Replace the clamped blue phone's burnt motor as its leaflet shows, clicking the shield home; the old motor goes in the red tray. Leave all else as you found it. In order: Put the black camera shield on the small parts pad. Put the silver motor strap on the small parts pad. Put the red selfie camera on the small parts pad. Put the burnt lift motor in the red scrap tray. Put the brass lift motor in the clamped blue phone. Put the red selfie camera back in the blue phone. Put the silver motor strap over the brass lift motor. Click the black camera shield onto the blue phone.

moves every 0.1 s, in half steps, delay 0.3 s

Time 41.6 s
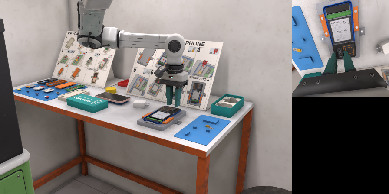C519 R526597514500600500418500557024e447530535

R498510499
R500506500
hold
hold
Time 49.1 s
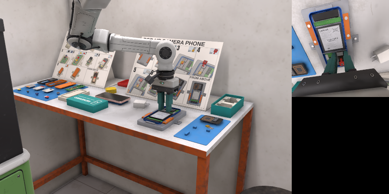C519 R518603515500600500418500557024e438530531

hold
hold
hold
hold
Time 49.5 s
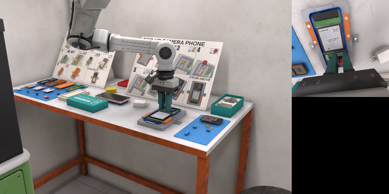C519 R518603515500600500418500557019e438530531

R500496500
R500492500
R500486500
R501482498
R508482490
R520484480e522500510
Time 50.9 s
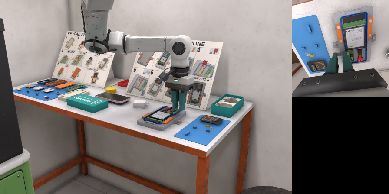C519 R532597501500600500418500557018e456536533

R558520438e576532472
R554526445e567528469
R540528461e543520475
R521524476
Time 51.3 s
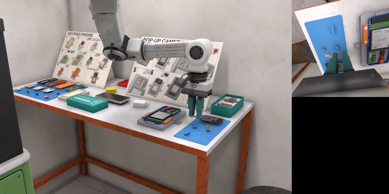C519 R545599486500600500418500557018e474543529

R508518490
R503512497
R502506501
R500502500
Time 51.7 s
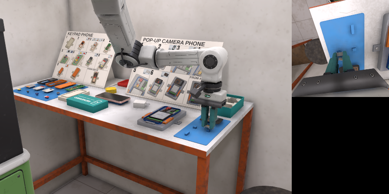C519 R553605477500600500418499557018e484548523

hold
hold
R500500500500500500510
R500500500500500500505
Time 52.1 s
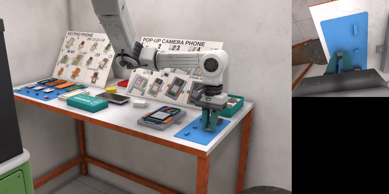C519 R554607477500600500418500557018e484548523

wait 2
R500496500
R500492500
R497484503
R490480509
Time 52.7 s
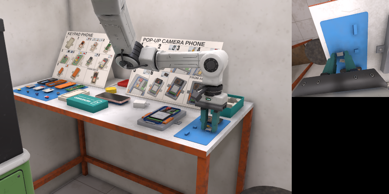C519 R554607477500600500418500557028e484548523

R480476527
R464472547
R450472563500500500497e435468534
R443478569500500500497e424464534
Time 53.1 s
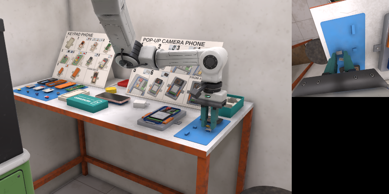C519 R553604478500600500418500557023e484548524

R442486573e420464527
R442492573e419466520
R441496574e419466513
R442498573e421466508
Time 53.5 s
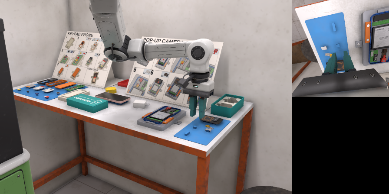C519 R543598490501600500418500557020e471542530

R444502573e425466503
R445508570e430470498
R453512560e444476497
R469512540
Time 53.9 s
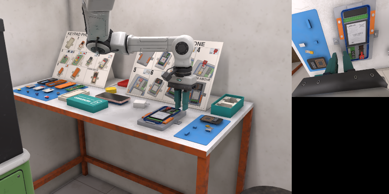C519 R531597506500600500418500557020e453534534

R484510522
hold
hold
hold
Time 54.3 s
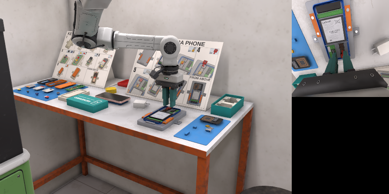C519 R522600519500600500418500557020e441529533

hold
R500506500
R500512500
R500512500
R500510500
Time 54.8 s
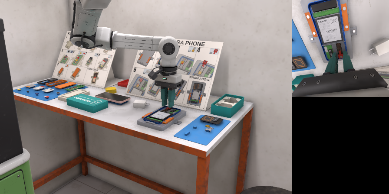C519 R521600520500600500418500557020e440529533

hold
R499504497
R499502497500500500480
hold
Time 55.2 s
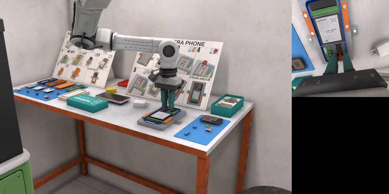C519 R521603520500600500418500557020e440530532

hold
hold
hold
hold
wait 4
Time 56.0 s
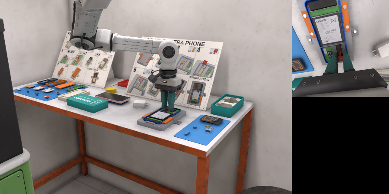C519 R521603520500600500418500557020e440530532

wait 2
R500496500
R500492500
R500486500
R501482498
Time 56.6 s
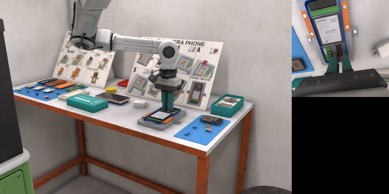C519 R521603520500600500418500557015e440530532

R506482489
R514484478
R525486454
R535488434
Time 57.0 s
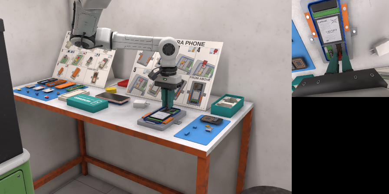C519 R521600519500600500418500557015e440529533

R541492421e561528501
R544498418e569532497
R545504416e572538490
R544510418e572540483
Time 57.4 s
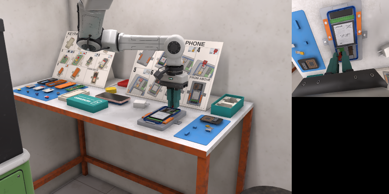C519 R527598508500600500418500557015e446532533

R543516422
R538522429
R527524448
R515524471
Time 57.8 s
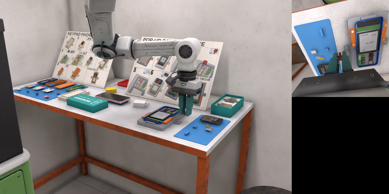C519 R536599491500600500418500557015e461540531

R507518488
R501512496
R500506500
R500504500
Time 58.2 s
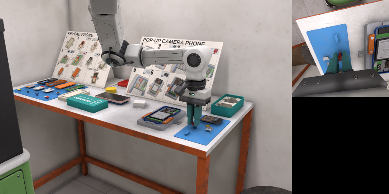C519 R541604481500600500418500557015e471546526

hold
hold
R500500500500500500510
R500500500500500500506
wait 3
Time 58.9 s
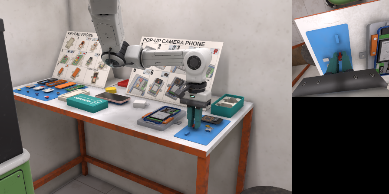C519 R541605481500600500418500557015e471547525

hold
R500496500
R500492500
R497484503
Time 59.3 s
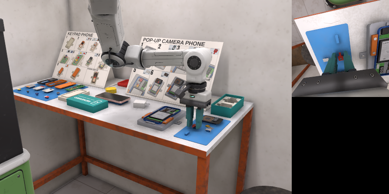C519 R541605481500600500418500557021e471547525

R491480512
R482476527500500500496
R469474546
R457476561
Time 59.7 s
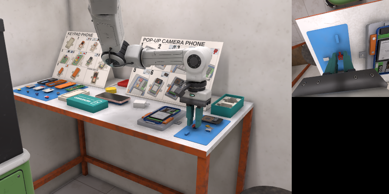C519 R541604481500600500418500557021e471547526

R451482570e429456525
R451490572
R451496572
R451502572
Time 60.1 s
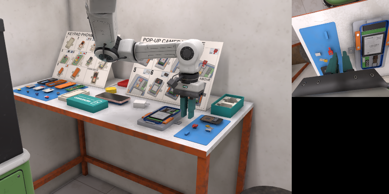C519 R535599490500600500418500557017e462541530

R451506570
R459510560
R472514541
R486512522
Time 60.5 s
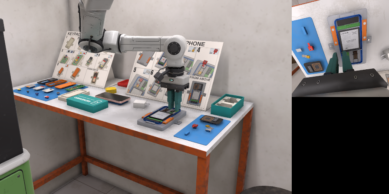C519 R525598506500600500418500557017e446533533

hold
hold
hold
R500506500
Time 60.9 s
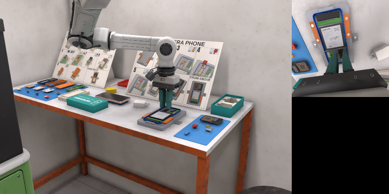C519 R518600515500600500418500557017e438529532

R500512500
R500512500
R500510500
R501506498
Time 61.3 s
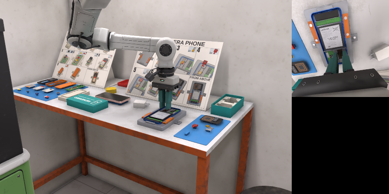C519 R518601516500600500418500557017e438529532

R501504498
hold
hold
R500498500500500500483
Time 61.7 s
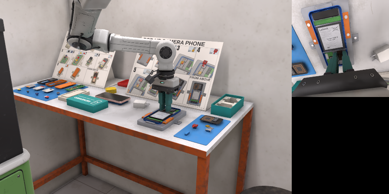C519 R518603516500600500418500557017e438530531

hold
hold
hold
hold
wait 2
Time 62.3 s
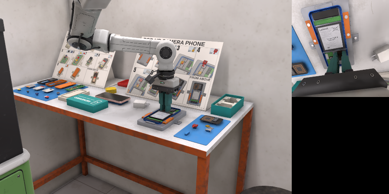C519 R518603516500600500418500557012e438530531

hold
R500498500
R498494499
R498486499e502490507
R500480500e499486508
R494478506
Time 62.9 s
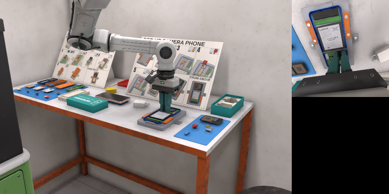C519 R518603516500600500418500557011e438530531

R483478517
R466472536
R449466554
R434472570
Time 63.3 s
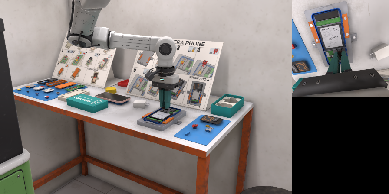C519 R518599516500600500418500557011e437528532

R427482578
R424490581502500501500e437454479
R424496581504500499500e444458478
R423500583504500499500
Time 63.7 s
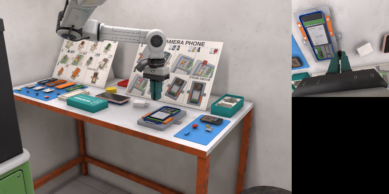C519 R508593527500600500418500557011e426520531

R423502583504500499500
R424502581
R426502582504500501500
R425500584506500500500e479480486
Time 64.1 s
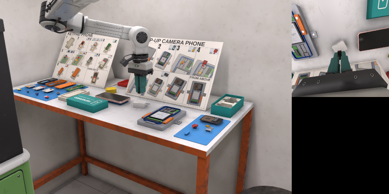C519 R492592545500600502418499557011e414511526

R425500584e483482489
R429500585504500499500e491490495
R434500589e501496503
R445500595504500499500e512500513
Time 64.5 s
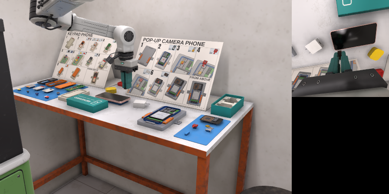C519 R476593563500600505418498557011e407508522

R456500599506500500500e525504524
R484500605e545506540
R509500605504498501500e567508556
R535502602504500501500e584510562
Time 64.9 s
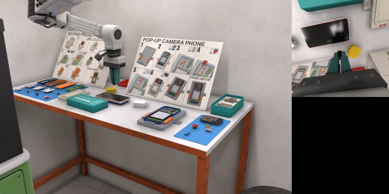C519 R462593582501600507418497557011e407506522

R550504597e597510562
R553516589e606514555
R547526576
R533528550
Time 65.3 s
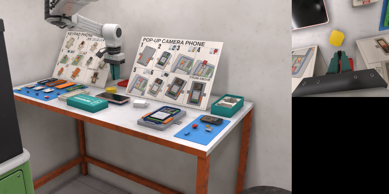C519 R463593604501600509418496557011e421508533

R518528526
R507516511
R504506501
hold
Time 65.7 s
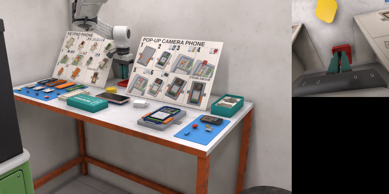C519 R472598620501600509418495557011e442512542

hold
hold
hold
R502512501
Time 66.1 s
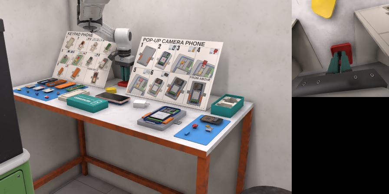C519 R473600621501599510418495557011e445513542

R502524501
R503526499
R498522499
R498516499
R502510501
